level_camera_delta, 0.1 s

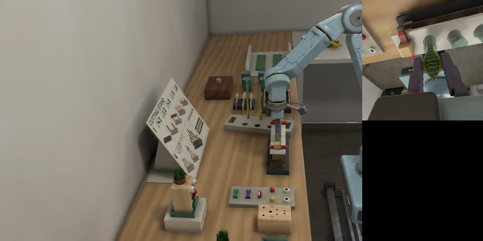R 276 794 1391, 1 100 -1, 22 1 98, 27. Camera 959, -5 46 89, 99 11 0

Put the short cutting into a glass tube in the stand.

R500500499501500500509
